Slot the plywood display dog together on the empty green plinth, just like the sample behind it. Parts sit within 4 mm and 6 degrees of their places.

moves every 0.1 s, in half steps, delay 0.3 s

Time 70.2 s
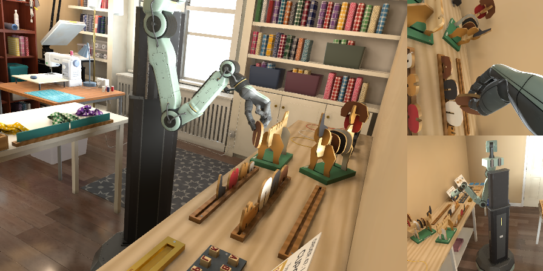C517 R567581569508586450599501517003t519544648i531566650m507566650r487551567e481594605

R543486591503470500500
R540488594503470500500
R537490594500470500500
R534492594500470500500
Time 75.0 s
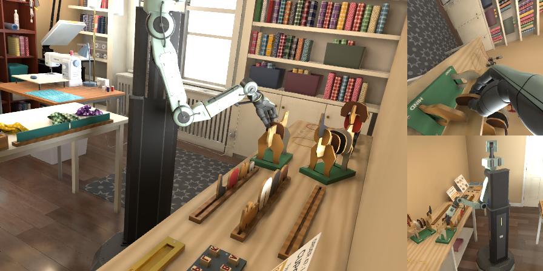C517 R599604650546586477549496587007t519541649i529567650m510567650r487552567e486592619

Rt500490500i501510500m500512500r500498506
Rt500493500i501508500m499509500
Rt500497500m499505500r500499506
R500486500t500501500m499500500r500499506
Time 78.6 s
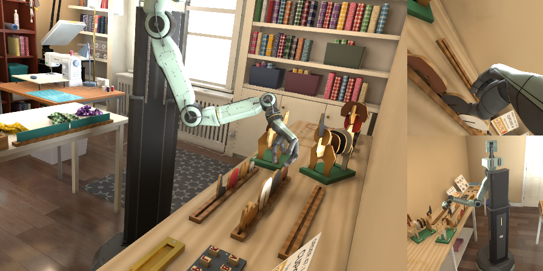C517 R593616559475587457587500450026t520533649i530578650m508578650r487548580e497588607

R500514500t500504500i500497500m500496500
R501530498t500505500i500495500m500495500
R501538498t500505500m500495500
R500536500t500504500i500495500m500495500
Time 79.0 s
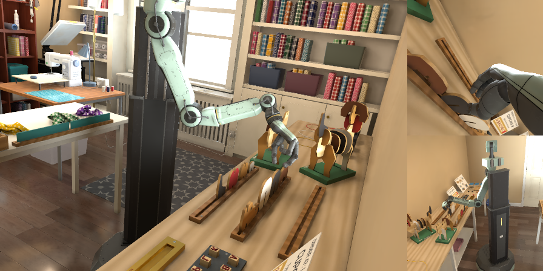C517 R593617560475587457587500450025t520534649i530578650m508578650r487548580e497588607

R500534500t500504500i500495500m500495500
R500526500t500504500i500495500m500495500
R500514500t500504500i500495500m500495500
Rt500504500i500495500m500495500
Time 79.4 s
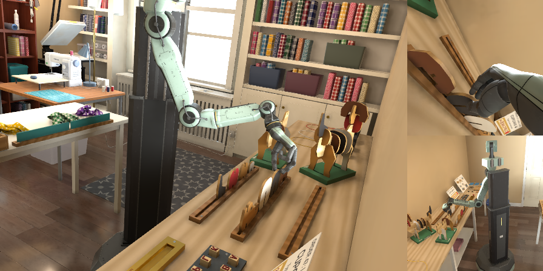C517 R593625559475587457586500450012t520540649i530572650m508571650r487548580e496589607

Rt500499500i500494500m500499500
Rt500505499i500497499m500498499
Rt501515495i499494497m500494496r500500497
Rt503525491i498492496m499490495r500500496
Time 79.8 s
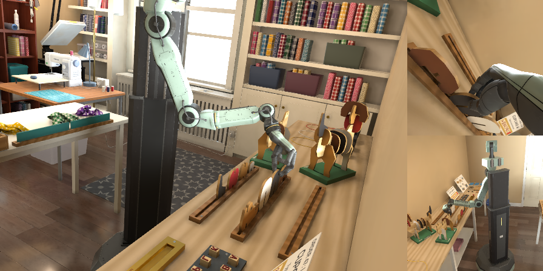C517 R593627559475587457587500450006t520541649i531567651m508567651r487548580e495589607

Rt503526490i498489495m499489494
Ri497488495m499488494r500500497
R500496500r500500497
R499474502r500500497
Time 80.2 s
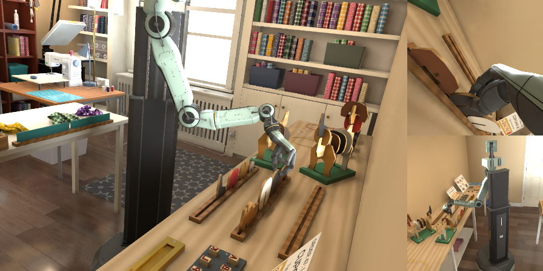C517 R593627559475587457587500450003t520544648i531566650m507566650r487549576e495589607

R500450503500498500500r500500497
R502428514500492500500r500501497
R501416527500486500500
R502420548499478502500r500501497
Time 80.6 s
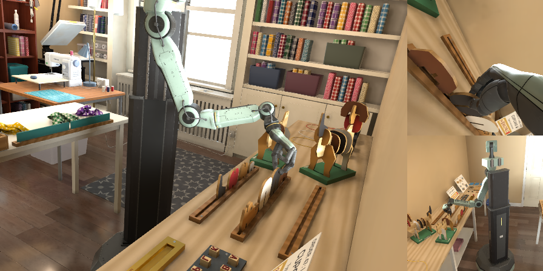C517 R593622560476587457587500451003t520544648i530566650m508566650r487549573e496589607

R503428564499470502500
R505436571499466502500
R505440573500464500500r500501498
R505442573502464501500
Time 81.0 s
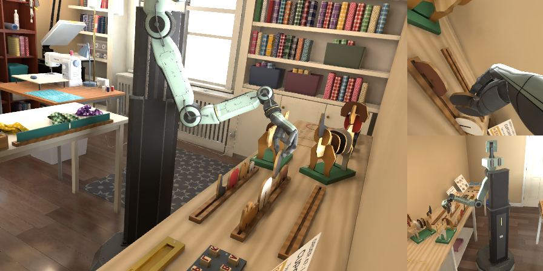C517 R594604569483587453594499466003t520544648i530566650m508566650r487550569e496589609

R504444572502464501500
R505442573500464500500
R505442573499464502500
R505444576499464502500
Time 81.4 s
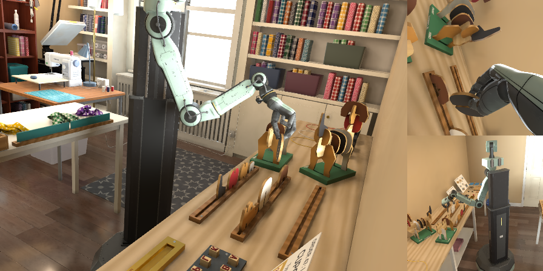C517 R595591585497586450600499493003t520544648i530566650m508566650r487551567e496588613

R505450576502464501500
R505454576502464501500
R506456579500464500500
R506462582500464500500
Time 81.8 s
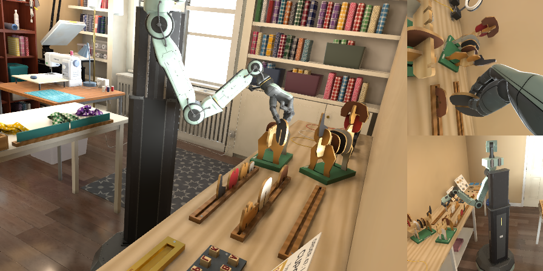C517 R597579602511586450598500520003t520544648i530566650m508566650r487551567e500587616

R506466585502464501500
R506472585502464501500
R508474586500464500500
R507480587500462500500
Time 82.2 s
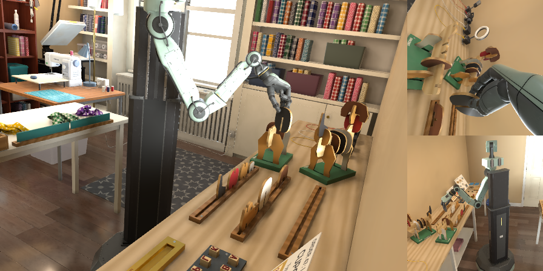C517 R599571620524586454589500546003t520544648i530566650m508566650r487551567e505584620

R507480587503462500500
R508482589503464500500
R508486589500464500500
R506502582500466500500
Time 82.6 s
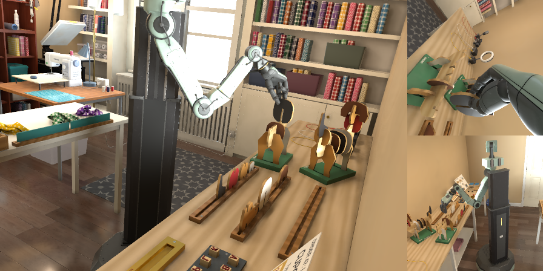C517 R600566639536586463572500569003t520544648i530566650m508566650r487551567e509581625

R506518569503472500500
R505532542503482500500
R502538517
R500524503
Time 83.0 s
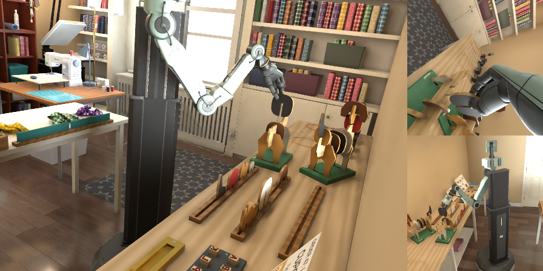C517 R602566658544586472553500585003t520544648i530566650m508566650r487551567e511579630

R498508499
hold
hold
R504504498500496500500
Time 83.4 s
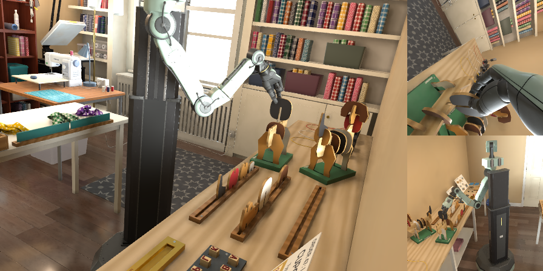C517 R603571660544586474550500586003t520544648i530566650m508566650r487551567e508581629

R508508496502492501500
R507518498
R501524498500498500500
R497526500
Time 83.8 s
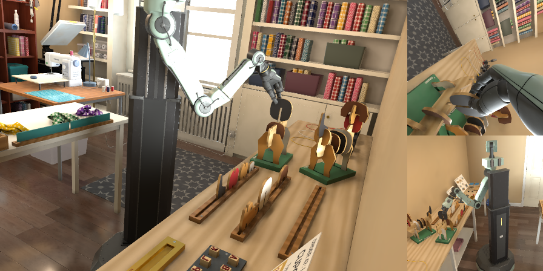C517 R603572660545586476548500588003t520544648i530566650m508566650r487551567e509581628

R499522502
R500530500
R500536500
R498540499
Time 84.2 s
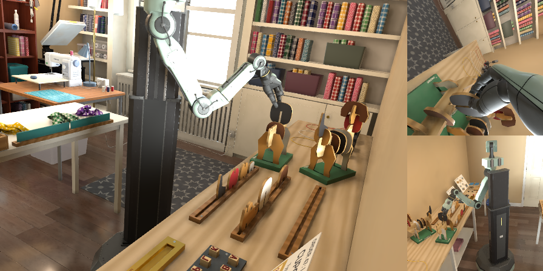C517 R604577660545586476547500588003t520544648i530566650m508566650r487551567e506582627

R498540499
R500536500
R500530500
R500524500
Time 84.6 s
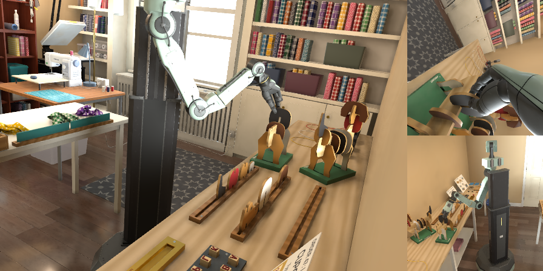C517 R604586660545586476547500588003t520544648i530566650m508566650r487551567e501585626

R500522500
R500524500
R498528499
R500524500
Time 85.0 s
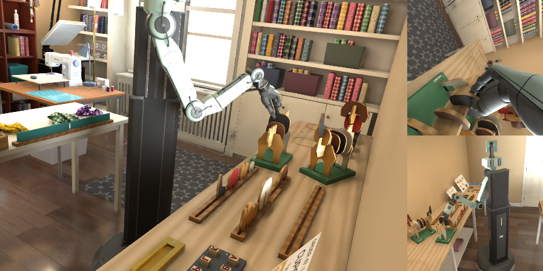C517 R604592660545586476547500588003t520544648i530566650m508566650r487551567e498587625

R500520500
R500520500
R498520499
hold
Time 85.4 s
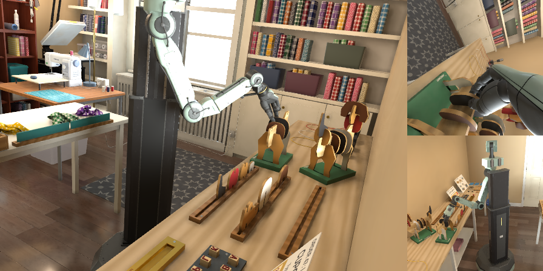C517 R604597660545586476547500588003t520544648i530566650m508566650r487551567e496588625

R500504500
hold
R501504498
Rt502518494i499491497m500492497r500501500
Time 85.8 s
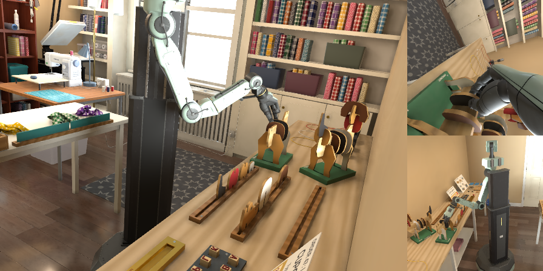C517 R604599660545586477547499588003t519544648i530566650m508566649r487551567e495588624

Rt500506498i500497499m500497499
R501502498t500499500i500501500m500501500r500499500
R503500497r500499500
Ri499501500
R500500497t500499500i500501500m500501500
Rt500497500i500503500m500503500
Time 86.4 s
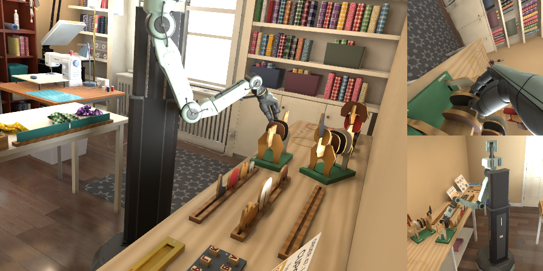C517 R604599660545586476547499588007t519542648i530568650m508568650r487550567e495588624

Rt500493500i500508500m500509500r500499504
R500498500t500492500i500509500m500510500r500499506
Rt500495500m500507500r500500508
Ri501503500r500499507
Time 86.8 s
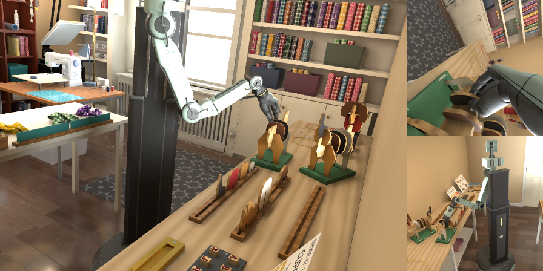C517 R604599659545586476547500588013t519539648i530571650m508571650r487550568e495589624

Rr500499506
R500498500r500499504
hold
Rr500500501
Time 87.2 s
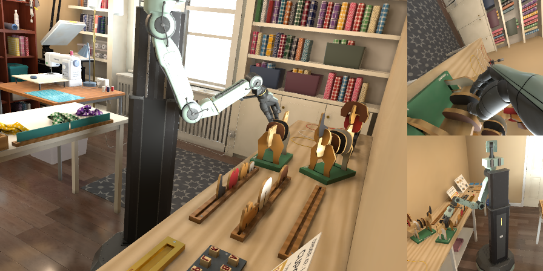C517 R604599659545586476547500588025t519534648i531578650m508578650r487549577e495588624

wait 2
R500474500t500499500i500501500m500501500
R498450496
R493440477500508500500
R489444450502518501500
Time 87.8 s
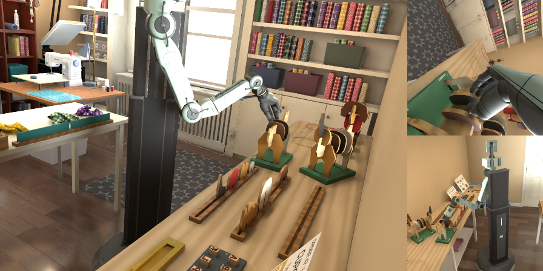C517 R604599659545586476547500588025t519534648i531578650m508578650r487548579e496588624

R486460425502528501500
R482482408502534501500
R478492400500536503500
R479492398500536503500
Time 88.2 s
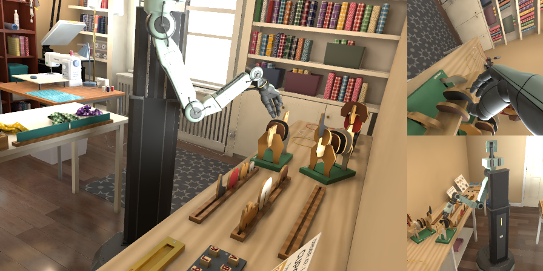C517 R602586652543586473555499584026t519533648i531579650m508579650r487548579e498587623

R481494400500536503500
R481496400500536503500
R480500397502536501500
R480504397502538501500
